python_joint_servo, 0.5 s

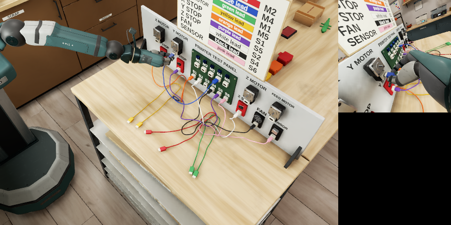R joints -49 64 47 -1 75, 618 690 154, 2 90 -43, 100 -3 -1, 3, tips 15 34 125, 16 59 125, 6 45 63. Torso joints 610. Base. Camera 1323 17 1009, -45 43 -78, 69 72 -1
arm.servo_j([-0.850, 1.124, 0.825, -0.025, 1.304])
arm.gripper.move(0.003)
arm.move_thumb(0.015, 0.034, 0.125)
arm.move_index(0.016, 0.059, 0.125)
arm.move_middle(0.006, 0.045, 0.063)
torso.move(0.610)
base.move(0.000, 0.000, 0.000)

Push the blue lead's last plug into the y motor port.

arm.servo_j([-0.852, 1.130, 0.790, 0.032, 1.342])
arm.gripper.move(0.000)
arm.move_thumb(0.017, 0.049, 0.120)
arm.move_index(0.019, 0.044, 0.119)
